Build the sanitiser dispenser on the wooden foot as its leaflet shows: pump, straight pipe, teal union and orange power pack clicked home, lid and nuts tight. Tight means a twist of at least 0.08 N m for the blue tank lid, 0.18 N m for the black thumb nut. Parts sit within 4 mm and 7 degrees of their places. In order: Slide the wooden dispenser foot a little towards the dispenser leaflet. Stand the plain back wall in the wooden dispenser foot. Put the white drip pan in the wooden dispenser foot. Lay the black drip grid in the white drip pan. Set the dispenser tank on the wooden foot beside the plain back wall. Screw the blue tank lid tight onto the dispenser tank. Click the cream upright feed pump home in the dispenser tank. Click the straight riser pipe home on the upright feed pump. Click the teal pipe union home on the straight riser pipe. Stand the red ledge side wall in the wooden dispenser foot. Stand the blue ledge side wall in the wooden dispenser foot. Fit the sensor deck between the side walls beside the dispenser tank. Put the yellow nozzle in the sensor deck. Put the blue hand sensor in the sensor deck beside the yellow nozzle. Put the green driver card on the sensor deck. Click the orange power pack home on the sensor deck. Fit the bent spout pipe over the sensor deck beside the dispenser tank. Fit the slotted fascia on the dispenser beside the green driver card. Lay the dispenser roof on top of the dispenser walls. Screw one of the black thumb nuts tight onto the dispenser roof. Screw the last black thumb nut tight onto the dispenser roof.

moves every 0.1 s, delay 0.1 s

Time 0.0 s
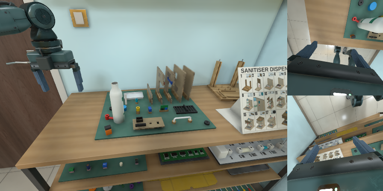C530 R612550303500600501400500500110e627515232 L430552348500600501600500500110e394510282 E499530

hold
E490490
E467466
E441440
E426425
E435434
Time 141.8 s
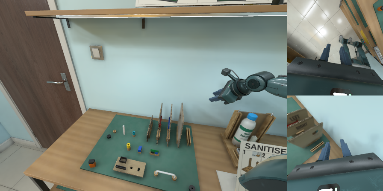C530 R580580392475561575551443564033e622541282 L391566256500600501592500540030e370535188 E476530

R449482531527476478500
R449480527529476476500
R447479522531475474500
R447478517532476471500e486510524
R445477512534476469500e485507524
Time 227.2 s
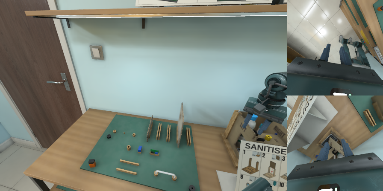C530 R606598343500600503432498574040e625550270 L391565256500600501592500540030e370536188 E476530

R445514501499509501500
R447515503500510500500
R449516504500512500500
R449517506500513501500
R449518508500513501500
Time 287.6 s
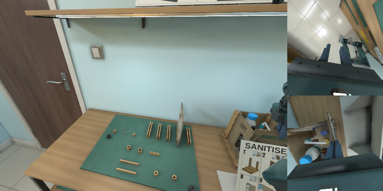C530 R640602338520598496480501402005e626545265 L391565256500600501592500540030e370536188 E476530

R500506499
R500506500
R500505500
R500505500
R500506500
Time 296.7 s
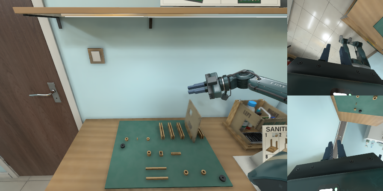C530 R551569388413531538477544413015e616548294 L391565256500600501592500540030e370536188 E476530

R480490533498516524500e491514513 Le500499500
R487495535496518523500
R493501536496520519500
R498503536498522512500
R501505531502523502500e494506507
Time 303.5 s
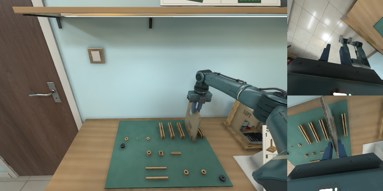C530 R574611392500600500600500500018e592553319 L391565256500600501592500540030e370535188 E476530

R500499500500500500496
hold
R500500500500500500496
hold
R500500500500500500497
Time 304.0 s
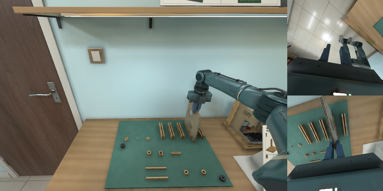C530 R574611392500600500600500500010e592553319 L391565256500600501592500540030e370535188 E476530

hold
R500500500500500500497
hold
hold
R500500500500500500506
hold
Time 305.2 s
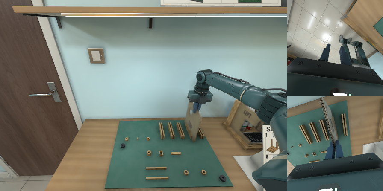C530 R575609390500600507600500500005e598552315 L391565256500600501592500540030e370535188 E476530

R501491484517500500500
R501494483518500500500
R501495483519500500500
R501498483519500500500
R500500484519500500500
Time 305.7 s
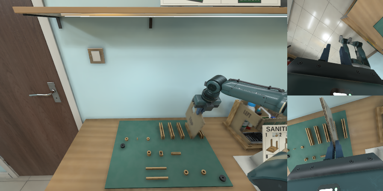C530 R575606380500590543600500500005e615549296 L391565256500600501592500540030e370535188 E476530

R500502485518501500500
R500505486518501500500
R501507486519500500500
R501508487519500500500
R501510490518500500500
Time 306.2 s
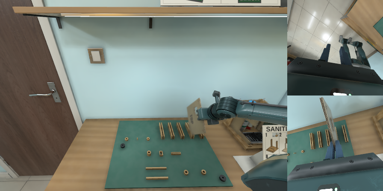C530 R575609373500572569600500499005e622544282 L391565256500600501592500540030e370535188 E476530

R501513493519500499500
R500515495519500499500
R501515496519501500500
R501517497519501500500
R501519499520501500500
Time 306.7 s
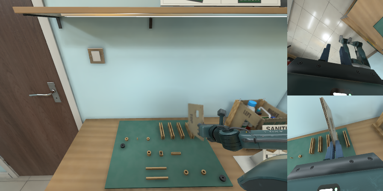C530 R575617370500545589600500500005e621546284 L391565256500600501592500540030e370535188 E476530

R500520500520500500500
R500522500520500500500
R500523501519501500500e478529531
R500524501518501500500
R500519502515500500500
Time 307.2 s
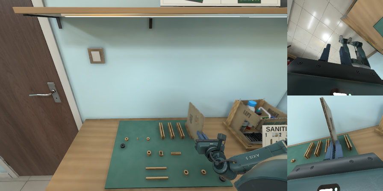C530 R575631370500508600600501500005e611561299 L391566256500600501592500540030e370535188 E476530

R500515499511500500500
R500507499506500500500
hold
R500500501
hold
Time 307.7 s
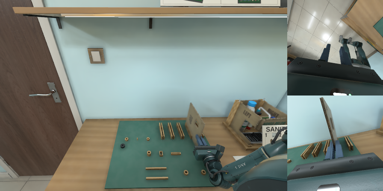C530 R575634370500500600600501500005e607567302 L391566256500600501592500540030e370536188 E476530

R500500500501500500500
R500502500
R500504500
R499504500
R499505500
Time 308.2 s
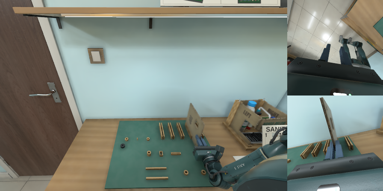C530 R575635370500499600600501500005e606568302 L391566256500600501592500540030e370536188 E476530

R500505501
R500500500
hold
hold
hold
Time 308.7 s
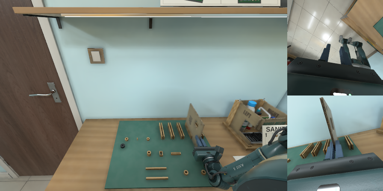C530 R575635370500499600600501500005e606569303 L391566256500600501592500540030e370536188 E476530

hold
hold
R500500500500500500513
hold
hold
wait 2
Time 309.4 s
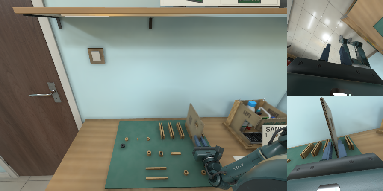C530 R575635370500499600600501500018e606569303 L391565256500600501592500540030e370536188 E476530

R501500493
R501500481
R501497469
R500491462
R500477471
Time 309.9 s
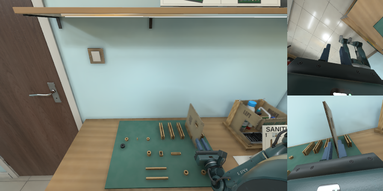C530 R575634358500500600600501500018e609567299 L391566256500600501592500540030e370535188 E476530

R500461493499500500500
R500452509498500500500
R500449514496500500503
R500451517493500500500
R500454519489500500500
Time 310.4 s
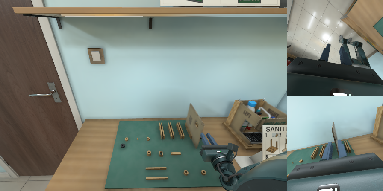C530 R575612359501505600600500499021e620549287 L391566256500600501592500540030e370535188 E476530

R500462520486500500500
R500472519483500500500
R499482518482500500500
R499491516482499500500
R500498515482500500500
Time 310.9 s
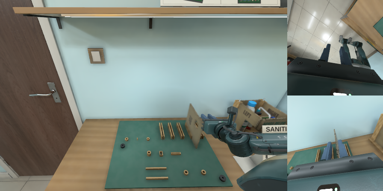C530 R575596370501536593600500499021e624540276 L391566256500600501592500540030e370535188 E476530

R500502514482500500500
R500505513481500500500
R500506512481500500500
R500507511481500500500
R500507511481500500500
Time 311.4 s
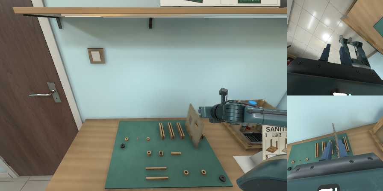C530 R575597377501563578600500499021e622542281 L391565256499600501592500540030e370535188 E476530

R499507511481500500500
R499506510481500499500
R500506510482500499500
R499505510482500500500
R499505510482500500500
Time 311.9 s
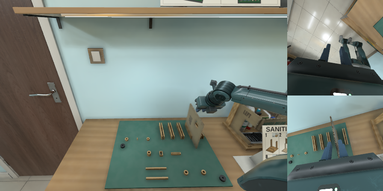C530 R575601383501586552600500499021e616549294 L391566256500600501592500540030e370536188 E476530

R500504511482499500500e480509529
R500504511481500499500
R500503511482500499500
R500504510482500499500
R501503510483500500500
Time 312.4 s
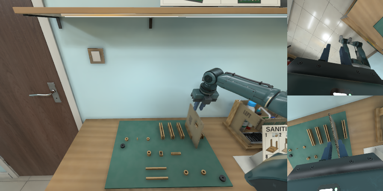C530 R575603389500599516600500500021e602553311 L391565256500600501592500540030e370535188 E476530

R500502508486500500500
R500502505491501499500
R501502502496501499500
R501504501
R500504501500500500500
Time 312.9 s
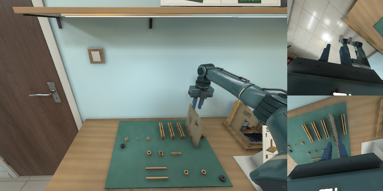C530 R575604392500600501600500499021e592554319 L391565256499600501592500540030e370535188 E476530

R500503500
hold
hold
hold
R501507500499500500496
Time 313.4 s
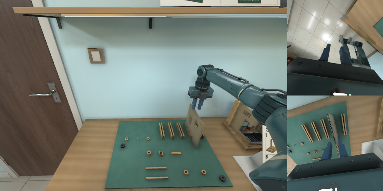C530 R575605392500600501600500499021e592554318 L391565256500600501592500540030e370535188 E476530

R501513499
R500516499499500500496
R500513500
R500508500
R500503500
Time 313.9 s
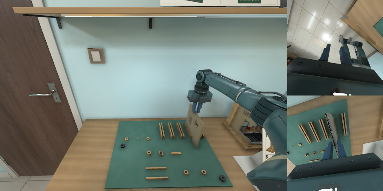C530 R575612391500600499600500499016e592557319 L391565256500600501592500540030e370535188 E476530

hold
R500500500500500500496
hold
R500500500500500500497
hold
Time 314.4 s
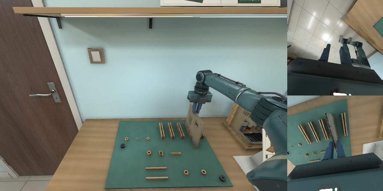C530 R575612391500600499600500499008e592557319 L391565256500600501592500540030e370535188 E476530

R500500500500500500497
hold
hold
hold
hold
R500500500500500500506
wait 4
R500487500
R500472500
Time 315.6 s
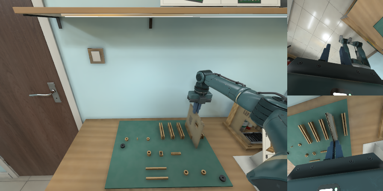C530 R575608391500600499600500499005e592556319 L391565256500600501592500540030e370535188 E476530

R500458500502501500500
R500454500503503500500
R501467499507507500500
R501485499511511501500
R503496499513513501500
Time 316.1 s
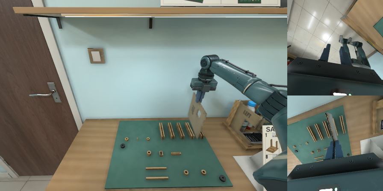C530 R575592391500599513599501487005e597551315 L391565256500600501592500540030e370535188 E476530

R503498499513513501500
R502498499513513501500
R502498499513513501500
R503498499513513501500
R504498498513513500500
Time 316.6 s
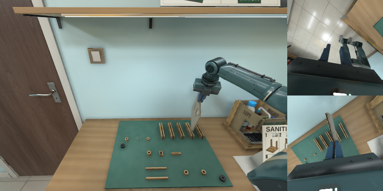C530 R577591390505594534594508466005e607551306 L391565256500600501592500540030e370535188 E476530

R503497498513513500500
R503498498513514501500
R504497499513514501500
R504497499513513500500
R504497498513513500500
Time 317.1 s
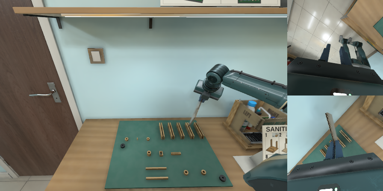C530 R579589390515583554583519447005e613550299 L391565256500600501592500540030e370535188 E476530

R504498497514514501500
R504497497514514501500
R504497497513513500500
R505496498513513500500
R505496497513514501500
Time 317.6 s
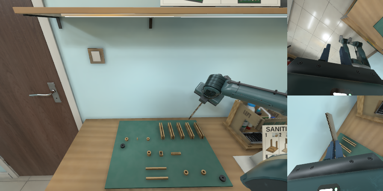C530 R581588388530568567568534435005e615549296 L391565256500600501592500540030e370535188 E476530

R505496497513514501500
R504497497513513500500
R505497497513513500500
R508496497513514501500
R510496497514514501500
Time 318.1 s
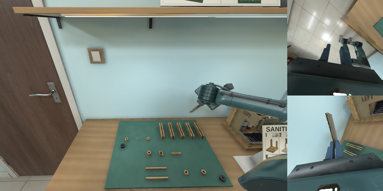C530 R585585386549549572548554431005e614551297 L391565256500600501592500540030e370535188 E476530

R512497497514514500500
R515496498513513500500
R517496498513513500500e497501504
R519496499514514500500
R521496499514514501500
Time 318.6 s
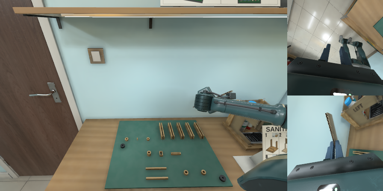C530 R592583385565533568532570436005e612553299 L391566256499600501592500540030e370536188 E476530

R524497499513514501500
R526496500513513500500
R528496501513513500500
R530496501513513500500
R531496501513514501500
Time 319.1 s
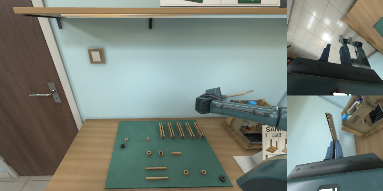C530 R607582385581518556517584449005e611555300 L391566256500600501592500540030e370536188 E476530

R532497500513514501500
R533497500513513500500
R533497501514513500500
R532497501514513500500
R532497501513513500500
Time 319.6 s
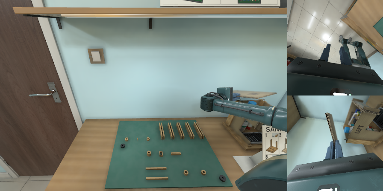C530 R624580385593506537506595469005e609557302 L391566256500600501592500540030e370536188 E476530

R532497500513513501500
R532498500514513501500
R532501500513514500500e489506510
R530506501512513500500e486506513
R525521501511511500500
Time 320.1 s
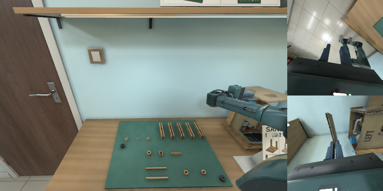C530 R643581385599501511500600495005e604561308 L391565256500600501592500540030e370535188 E476530

R519535500509508500500
R511532500505504500500
R504521500
R500512499500500501500
R499507500
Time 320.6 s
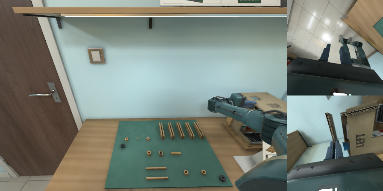C530 R647593385600500505500600501005e597568312 L391565256500600501592500540030e370535188 E476530

hold
R500501500
hold
hold
R500500500
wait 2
R500501500
R500504500
R500506500
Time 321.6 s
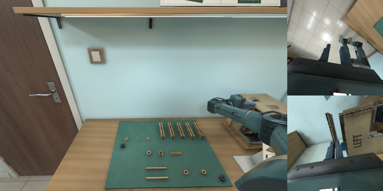C530 R647595385600501505499600501005e596568312 L391565256500600501592500540030e370535188 E476530

R500506500
R500505500
R500505501
R500506501
R500506500
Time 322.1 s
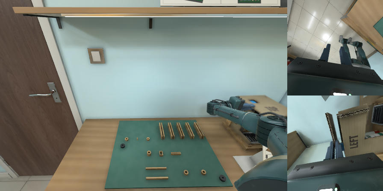C530 R647598385600500505499600501005e594570313 L391565256500600501592500540030e370535188 E476530

R500505500
R500505500
R500505500
R500506500
R500506500
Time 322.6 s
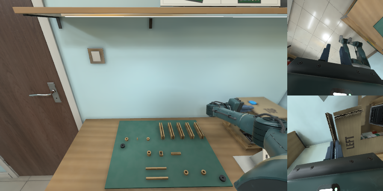C530 R647601385600501505499600501005e593572313 L391565256500600501592500540030e370535188 E476530

R500505500
R500505500
R500506500
R500505500
R500500500500500500500
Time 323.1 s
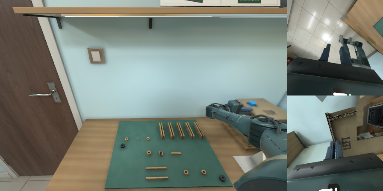C530 R648603385600500505500600501005e591573314 L391565256500600501592500540030e370535188 E476530

hold
hold
hold
hold
hold
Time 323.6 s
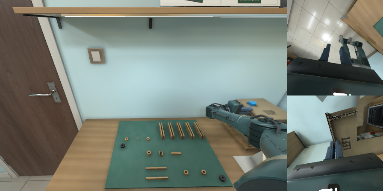C530 R647603385600500505500600501005e591573314 L391565256500600501592500540030e370535188 E476530

R500500500500500500510
hold
hold
hold
R498500500
R488501499500499501500
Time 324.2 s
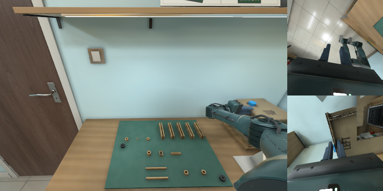C530 R647603385600500505500600501015e591573314 L391565256500600501592500540030e370535188 E476530

R476502498498498502500
R464506498494494504500
R455511498490491507524
R450514497488489509500
R450514496488488509500
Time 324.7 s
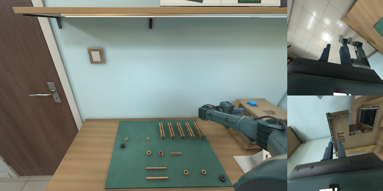C530 R630606385598509515492599490020e597572310 L391565256500600501592500540030e370535188 E476530

R450514496487488508500
R450514497487489508500
R449514497488489509500e495501504
R448514496487488509500e494500505
R449514496487488509500
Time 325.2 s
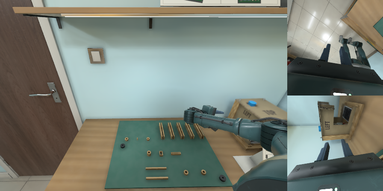C530 R602614383590530532481592465039e596572310 L391565256499600501592500540030e370535188 E476530

R449515496488488509500
R449514496488489509500
R449513496488489509500
R449513496488488509500
R449514495487488509500
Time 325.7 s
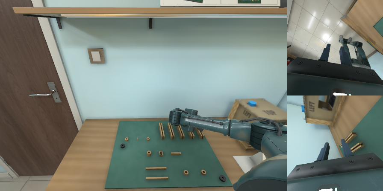C530 R572622381573555541478576439039e590575314 L391566256500600501592500540030e370536188 E476530

R448514495487488509500e481505510
R447514495488488509500
R447513494488488509500
R449513493488489509500
R448513494487489509500
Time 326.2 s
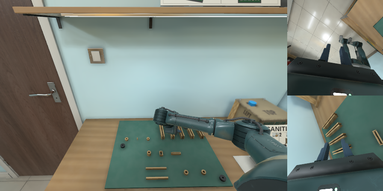C530 R546628378555573541482558420039e579579318 L391565256500600501592500540030e370535188 E476530

R448513494487488509500
R448513493488488509500
R448513493488488509500
R448512493488488509500
R449512493488489509500
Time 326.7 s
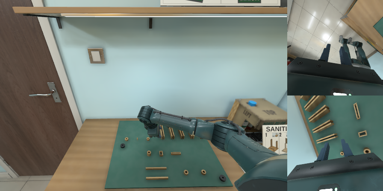C530 R518636375533589531494535407039e563583322 L391565256499600501592500540030e370535188 E476530

R448512492488489509500e467501504
R448511492488488509500
R449511492488488509500
R448511492488488509500
R449511492489489509500
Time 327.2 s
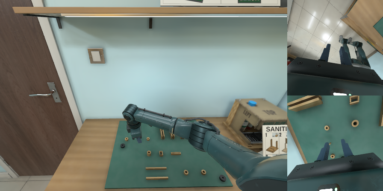C530 R489642371512598514511513401039e543583322 L391565256499600501592500540030e370535188 E476530

R452510492489489509500
R464508494492492506500
R479506497495495504500
R491504499
R497504500
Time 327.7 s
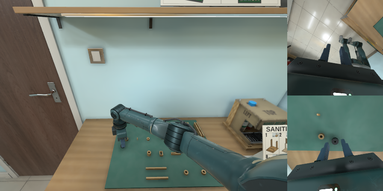C530 R470647368499600500525500403039e527581320 L391565256499600501592500540030e370535188 E476530

R500503500500500500500
R500502500
R500501500
hold
hold
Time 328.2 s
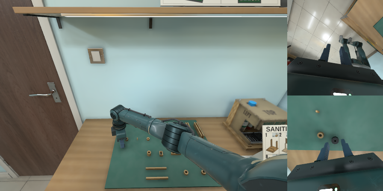C530 R470648368499600499525500403039e526581320 L391565256500600501592500540030e370535188 E476530

R501506500500499500496
R501512500
R501515500
R501514500
R501509500501500499500
